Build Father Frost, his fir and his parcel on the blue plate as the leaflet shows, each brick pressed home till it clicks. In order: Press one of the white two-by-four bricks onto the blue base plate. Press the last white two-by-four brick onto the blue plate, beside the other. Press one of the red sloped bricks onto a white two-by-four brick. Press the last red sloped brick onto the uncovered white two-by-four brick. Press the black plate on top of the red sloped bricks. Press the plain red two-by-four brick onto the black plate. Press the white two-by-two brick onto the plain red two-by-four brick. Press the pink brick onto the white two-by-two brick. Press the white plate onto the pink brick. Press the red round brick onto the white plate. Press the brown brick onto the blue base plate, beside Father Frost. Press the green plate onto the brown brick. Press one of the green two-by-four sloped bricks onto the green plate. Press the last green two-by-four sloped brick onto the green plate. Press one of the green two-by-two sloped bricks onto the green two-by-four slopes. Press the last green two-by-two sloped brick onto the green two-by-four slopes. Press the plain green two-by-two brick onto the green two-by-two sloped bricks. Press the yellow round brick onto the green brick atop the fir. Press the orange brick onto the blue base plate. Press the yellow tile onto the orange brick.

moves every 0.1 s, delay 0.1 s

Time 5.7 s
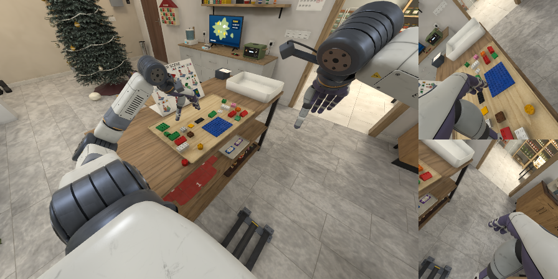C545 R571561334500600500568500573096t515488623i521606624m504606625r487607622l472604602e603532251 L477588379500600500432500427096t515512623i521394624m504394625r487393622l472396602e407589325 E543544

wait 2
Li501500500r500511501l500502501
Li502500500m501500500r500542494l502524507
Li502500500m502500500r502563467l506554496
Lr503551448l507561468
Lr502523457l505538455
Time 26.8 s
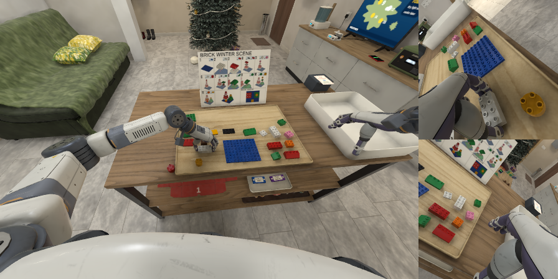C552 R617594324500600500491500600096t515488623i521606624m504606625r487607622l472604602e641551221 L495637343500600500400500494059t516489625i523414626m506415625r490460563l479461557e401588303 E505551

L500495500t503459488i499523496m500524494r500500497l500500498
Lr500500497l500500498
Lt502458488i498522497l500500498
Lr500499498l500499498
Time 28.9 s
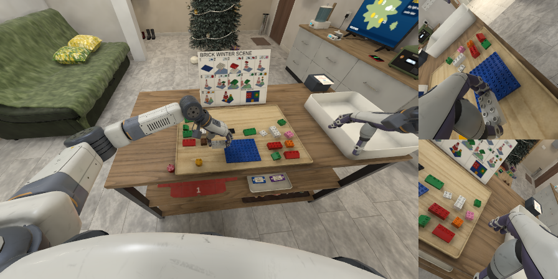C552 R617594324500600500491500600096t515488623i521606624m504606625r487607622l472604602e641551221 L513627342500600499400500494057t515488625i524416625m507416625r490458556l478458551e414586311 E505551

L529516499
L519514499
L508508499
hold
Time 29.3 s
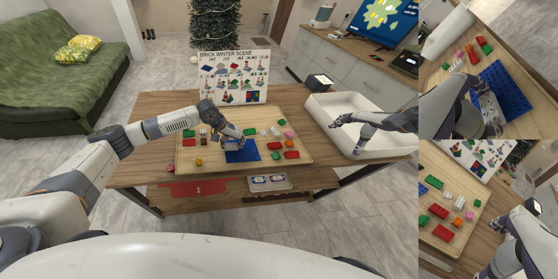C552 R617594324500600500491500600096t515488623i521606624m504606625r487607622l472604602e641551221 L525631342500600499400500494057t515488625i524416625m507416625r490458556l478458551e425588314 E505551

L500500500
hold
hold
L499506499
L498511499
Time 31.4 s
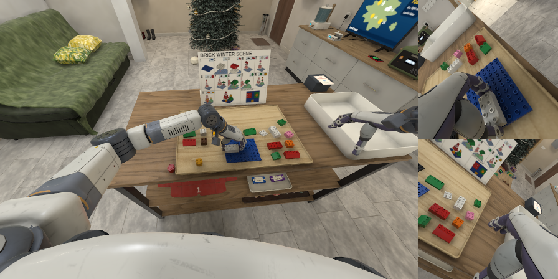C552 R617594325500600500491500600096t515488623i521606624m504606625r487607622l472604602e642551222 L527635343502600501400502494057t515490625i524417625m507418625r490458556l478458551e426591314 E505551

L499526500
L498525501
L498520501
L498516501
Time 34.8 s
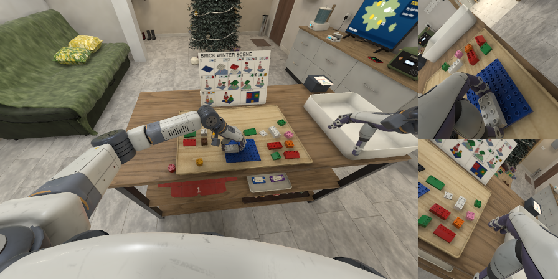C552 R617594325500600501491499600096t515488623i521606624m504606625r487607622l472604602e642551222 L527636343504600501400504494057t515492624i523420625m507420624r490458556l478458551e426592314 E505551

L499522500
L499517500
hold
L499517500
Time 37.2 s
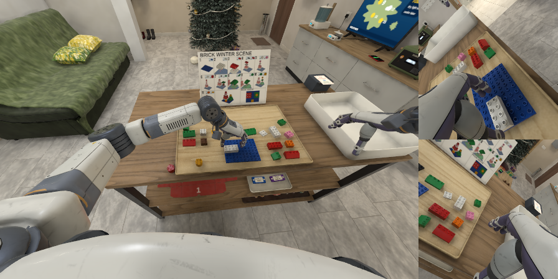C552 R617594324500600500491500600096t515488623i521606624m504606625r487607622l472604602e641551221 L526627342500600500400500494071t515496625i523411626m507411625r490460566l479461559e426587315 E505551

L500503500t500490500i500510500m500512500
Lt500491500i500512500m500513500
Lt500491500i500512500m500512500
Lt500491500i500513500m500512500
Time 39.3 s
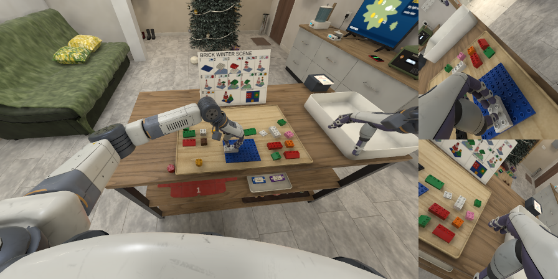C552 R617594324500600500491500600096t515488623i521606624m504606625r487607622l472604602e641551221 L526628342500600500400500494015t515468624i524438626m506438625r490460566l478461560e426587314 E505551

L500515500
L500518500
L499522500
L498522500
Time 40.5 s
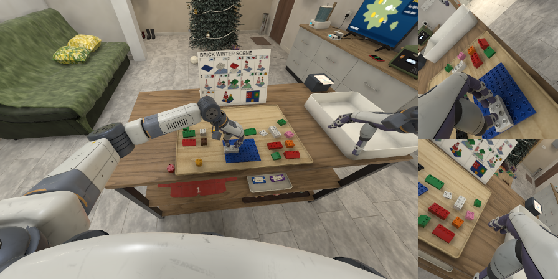C552 R617594324500600500491500600096t515488623i521606624m504606625r487607622l472604602e641551220 L526627342500600500400500494016t515468624i524436626m506437626r490460566l478461560e425586315 E505551

hold
Lt500501500
hold
Rr500499500
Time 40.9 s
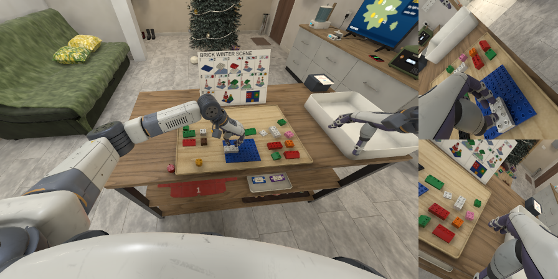C552 R617594324500600500491500600096t515488623i521606624m504606625r487607622l472604602e641551221 L526625342500600500400500494015t515468624i524438626m506438625r490460566l478461560e425586315 E505551

Ri501500500m501500500r500480501l501492504
Ri502500500m502500500r501448487l503463506
Ri502500500r502438457l507439486
Rr502459447l506447460
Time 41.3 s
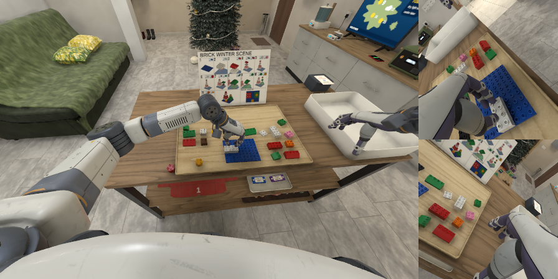C552 R617594324500600500491500600096t515488623i522605624m505606625r488581621l473591608e641551221 L526625342500600500400500494016t515469624i524438626m506438625r490460566l478461560e425586315 E505551

Rr502486461l505474456
Rr501499487l500496474
Rr500500498l500500492
Rr500500498 L500499500
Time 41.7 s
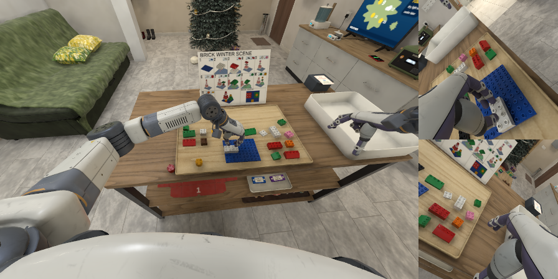C552 R617594324500600500491500600096t515488623i523606624m506606625r490540569l479538565e641551221 L526625342500600500400500494016t515469624i524438626m506438625r490460566l478461560e425586315 E505551

Rl501500498 L500493500
L500484500
Rr500500499l500500498 L500469500
Rl500500498 L500456500
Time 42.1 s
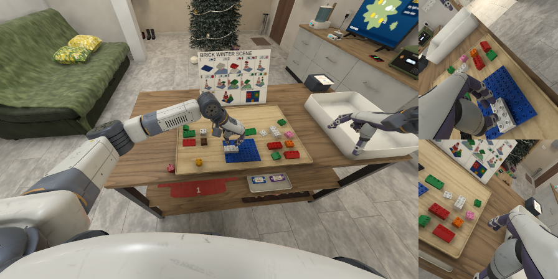C552 R617594324500600500491500600096t515488623i523606624m506606625r490540567l479538562e641551221 L526624342500600500400500494016t515469624i524438626m506438625r490460566l478461560e425585316 E505551

L500446500
L499444500
Rl500501499 L495454500500498500500
L487467500500496500500e490480503
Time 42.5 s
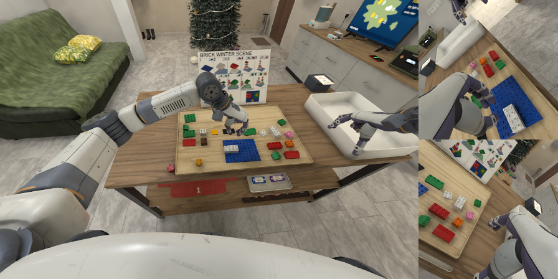C552 R617594324500600500491500600096t515488623i523606624m506606625r490540567l479538560e641551221 L526604342500600500400500494016t515469624i524438626m506438625r490460566l478461560e426576319 E505551

L470482500500491500500
L455492500499487500500
L444498500499484500500
L439500501500483500500
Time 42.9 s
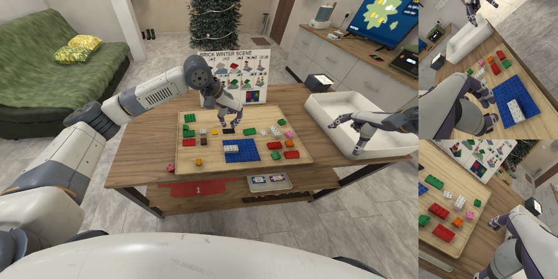C552 R617594324500600500491500600096t515488623i523606624m506606625r490540567l479539560e641551221 L516595342500600500401500483016t515469624i524438626m506438625r490460566l478461560e417571318 E505551

L438501501500482500500
L438501500500482500500
L438500500500482500500
L438500501499482501500
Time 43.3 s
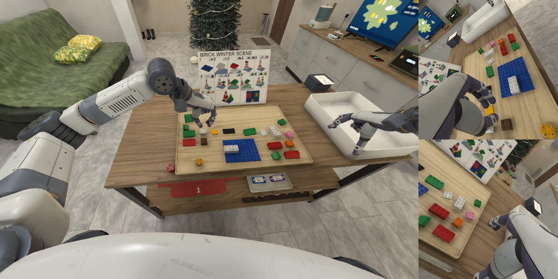C552 R617594324500600500491500600096t515488623i523606624m506606625r490540567l479539560e641551221 L493595342501600501408501461016t515469624i524438626m506438625r490460566l478461560e396571307 E505551

L438500501499482501500e455488459
L438500501500482500500
L438500500500482500500
L437501500500482500500
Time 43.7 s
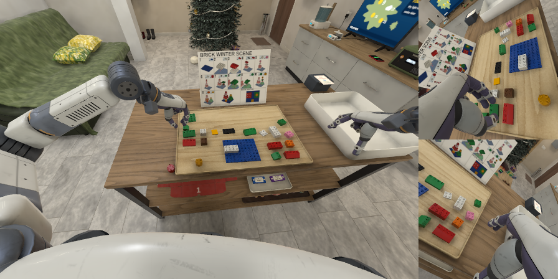C552 R617594324500600500491500600096t515488623i523606624m506606625r490540567l479539560e641551221 L469595342500600500420501440016t515469624i524438626m506438625r490460566l478461560e379568291 E505551

L438500500500483500500
L437500501499482501500
L439500501499482501500
L438500501500482500500
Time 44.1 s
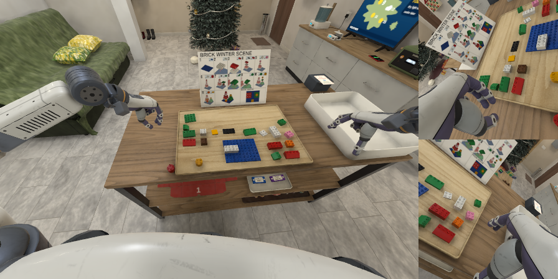C552 R617594324500600500491500600096t515488623i523606624m506606625r490540567l479539560e641551221 L445595343500600500436500423016t515469624i524438626m506438625r490460566l478461560e367562272 E505551

L438500500500482500500
L438499501500482500500
L441500501500483500500
L446501501500484500500
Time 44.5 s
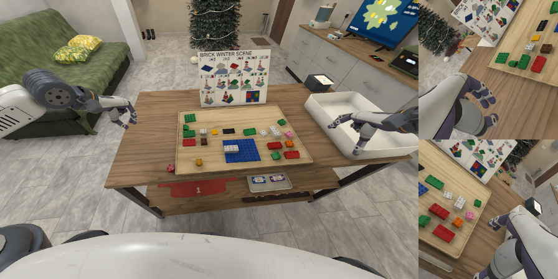C552 R617594324500600500491500600096t515488623i523606624m506606625r490540567l479539560e641551221 L421595343500600500457500410016t515469624i524438626m506438625r490460566l478461560e361554256 E505551

L457501500500488501500
L471500500500492501500
L485500500500496501500
L494500500500498500500
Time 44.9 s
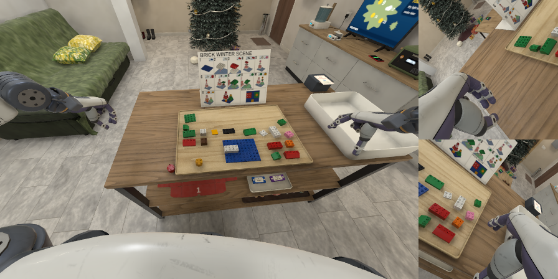C552 R617594324500600500491500600096t515488623i523606624m506606625r490540567l479539560e641551221 L405595343500600500472500404016t515469624i524438626m506438625r490460566l478461560e360549246 E505551

hold
hold
hold
hold
R498500500500500502500
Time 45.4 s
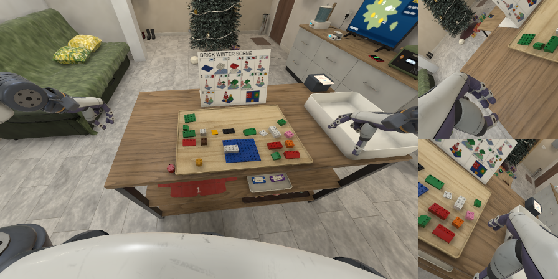C552 R617594324500600500491500600096t515488623i523606624m506606625r490540567l479539560e641551221 L402595343500600500474500403016t515469624i524438626m506438625r490460566l478461560e360548245 E505551

R494501501499501505500
R488501502499502508500
R483501503498504512500
R478500504498505516500
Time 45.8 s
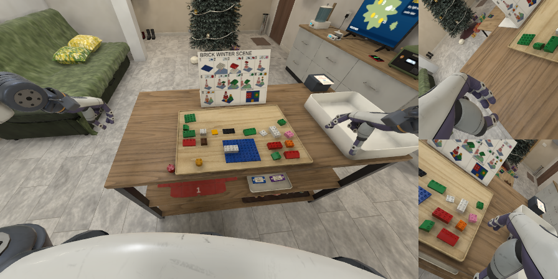C552 R614595325494600499493500600096t515488623i523606624m506606625r490540567l479539560e641551221 L402595343500600500474500403016t515469624i524438626m506438625r490460566l478461560e359548245 E505551

R474499504497506520500
R470498505496507523500
R466496506494509526500
R464493507493510529500
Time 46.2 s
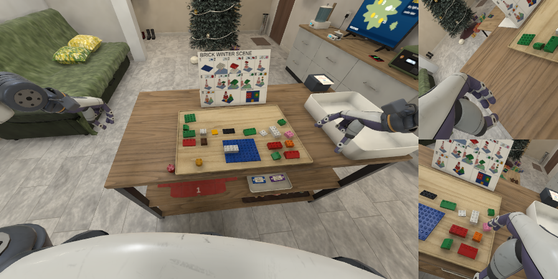C552 R602594326466594497501504600096t515488623i523606624m506606625r490540567l479539560e641552224 L402595343500600500474500403016t515469624i524438626m506438625r490460566l478461560e359548245 E505551

R462489508491512533500
R462485509489513536500
R462482511486514539500
R465478513484516541500
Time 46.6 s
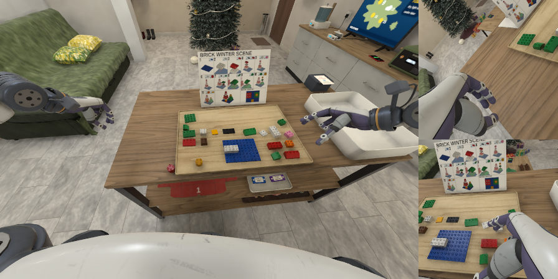C552 R586588329429570495512520597096t515488623i523606624m506606625r490540567l479539560e642553228 L402595343500600500474500403016t515469624i524438626m506438625r490460566l478461560e360548245 E505551

R468475516481517543500
R472473518478518544500
R477473522475518546500
R484474525472518547500
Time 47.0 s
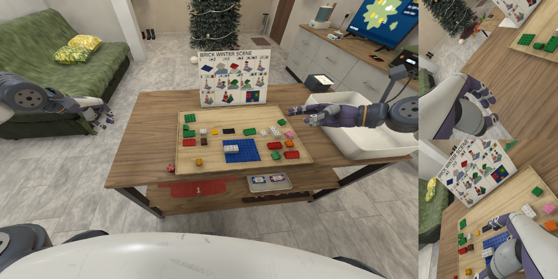C552 R573577336402520503513551585096t515488623i523606624m506606625r490540567l479539560e641555233 L402595343500600500474500403016t515469624i524438626m506438625r490460566l478461560e359548245 E505551

R490476529469518549500
R497480531467518549500e498506517
R504484534465519550500e498504515
R512489540462521552500
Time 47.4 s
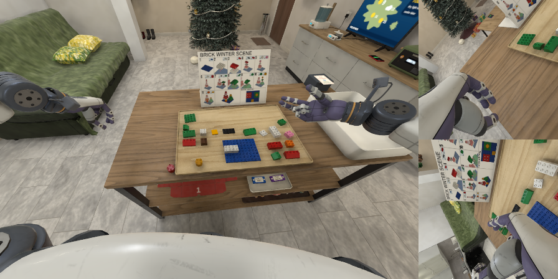C552 R570566348412463530485582556096t515488623i523606624m506606625r490540567l479539560e641557240 L402595343500600500474500403016t515469624i524438626m506438625r490460566l478461560e359548245 E505551

R521495548459524555500
R529504553456526559500
R533516551454527560500
R532528544454527561500
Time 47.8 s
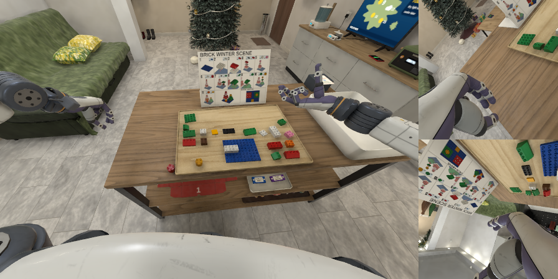C552 R581564369467447578436574523096t515488623i523606624m506606625r490540567l479539560e639560247 L402595343500600500474500403016t515469624i524438626m506438625r490460566l478461560e360548245 E505551

R528540535453526561500
R520551524453525561500
R510556514454524559500
R500560505454524557500
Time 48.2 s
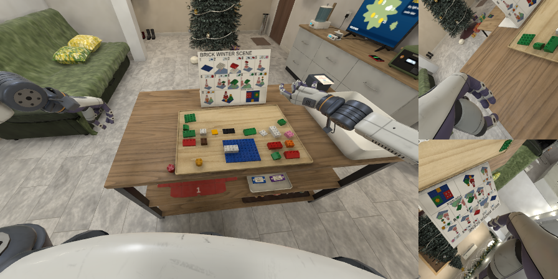C552 R593582382522502597404518522096t515488623i523606624m506606625r490540567l479539560e637564254 L402595343500600500474500403016t515469624i524438626m506438625r490460566l478461560e360548245 E505551

R493555499457524552500
R491545495460524545500e491510517
R493531494465524536500
R496519494470524528500
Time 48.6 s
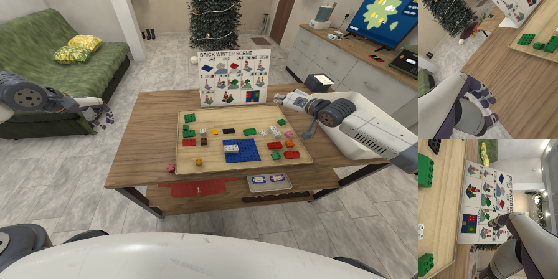C552 R591603381527562573415479549096t515488623i523606624m506606625r490540567l479539560e633570261 L402595343500600500474500403016t515469624i524438626m506438625r490460566l478461560e359548245 E505551

R498512494474522522500
R498508493477521518500
R498506493479520516500
R495505492482518514500e493505511
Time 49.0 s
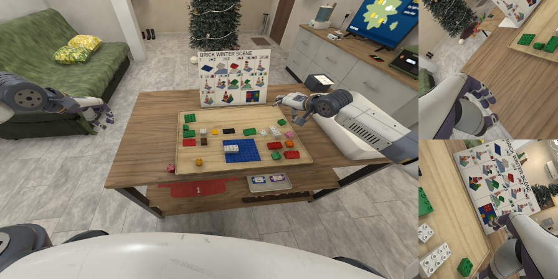C552 R589611376517593534446480581096t515488623i523606624m506606625r490540567l479539560e631571266 L402595343500600500474500403016t515469624i524438626m506438625r490460566l478461560e359548245 E505551

R496504491484516512500e493506510
R495503491485514510500e494505508
R497501493487512508500e495501508
R496500494490510507500e496501507
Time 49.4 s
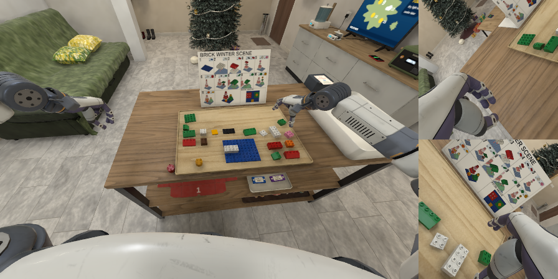C552 R588612373507599513464490593096t515488623i523606624m506606625r490540567l479539560e628573270 L402595343500600500474500403016t515469624i524438626m506438625r490460566l478461560e360548245 E505551

R498500495493508505500e497501505
R498500496495506503500e498501503
hold
R499500499498501501500
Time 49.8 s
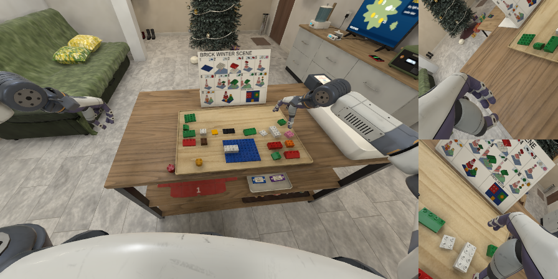C552 R586612370500600501477499597096t515488623i523606624m506606625r490540567l479539560e627573272 L402595343500600500474500403016t515469624i524438626m506438625r490460566l478461560e359548245 E505551

hold
R500500500500500500500
hold
Rt500501500i500499500m500499500
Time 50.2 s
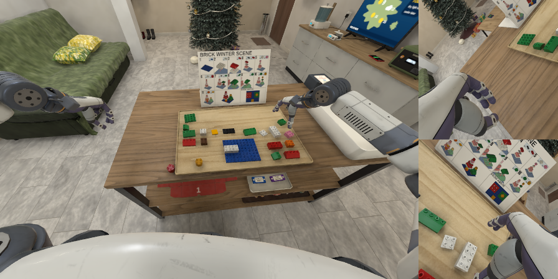C552 R586612370500600500477500597096t515488623i523606624m506606625r490540567l479539560e627573272 L402595343500600500474500403016t515469624i524438626m506438625r490460566l478461560e360548245 E505551

R500504500t500512501i500485501m500488500
R500509500
R500518500t500513501i501489500m500488500
R500527500t500504500m500495500
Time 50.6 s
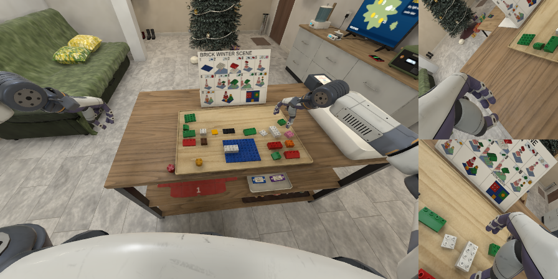C552 R586614370500600500477500597079t515499624i523591625m506595625r490540567l479539560e627574272 L402595343500600500474500403016t515469624i524438626m506438625r490460566l478461560e360548245 E505551

R500531500t500504500m500495500
R500526500t500505500i500497500m500498500r500500499
R500517500t500514500i499493500m500494499r500500497l500500498
Rt500501500i499500500m501499500r500501500l500499500
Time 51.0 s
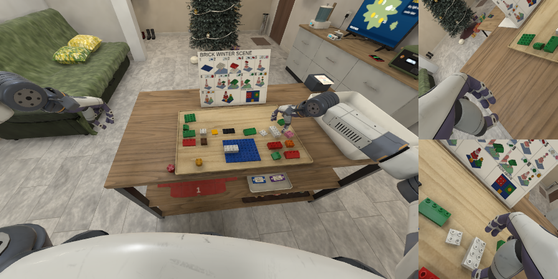C552 R586624370500600500477500597071t515504624i524589625m506590625r490540566l479539560e626577271 L402595343500600500474500403016t515469624i524438626m506438625r490460566l478461560e359548245 E505551

Rt500497500i500503500r500500501l500500501 L500500500
hold
Rt500497500m500501500
R501502501
R501511501
